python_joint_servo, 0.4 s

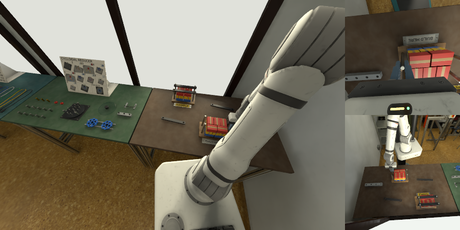R joints 43 18 133 0 29 -28, 329 -255 128, 0 0 -100, 26 96 0, 11. Torso joints 568. Base. Camera -2 143 741, 61 -5 -79, -9 -100 0
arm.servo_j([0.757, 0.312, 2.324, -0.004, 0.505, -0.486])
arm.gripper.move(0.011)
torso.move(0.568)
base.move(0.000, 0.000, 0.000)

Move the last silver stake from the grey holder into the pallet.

arm.servo_j([0.757, 0.318, 2.325, -0.005, 0.499, -0.485])
arm.gripper.move(0.025)
